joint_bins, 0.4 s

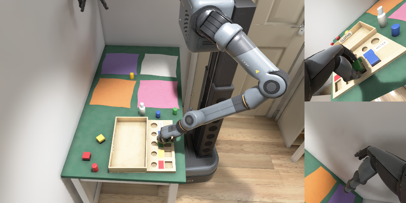R joints 62 67 -31 108 -114 91 -135, 553 -159 527, 0 0 -100, 100 0 0, 96, tips 17 -13 122, 29 106 123, 6 107 125, -18 107 121. L joints -53 53 -19 114 -17 -13 55, 232 340 58, -1 -2 -100, -99 15 1, 30, tips 17 -23 124, 26 -70 125, 6 -69 125, -13 -41 58. Torso joints 847. Base. Camera 378 1017 1051, -7 -69 -72, -100 10 0

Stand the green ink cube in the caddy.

128 128 128 128 128 128 128 255 128 128 128 128 128 128 128 128 128 128 128 128 130 127 127 126 128 129 127 39 128 128 128 128 128 128 128 128 128 128 128 128 128 128 128 128
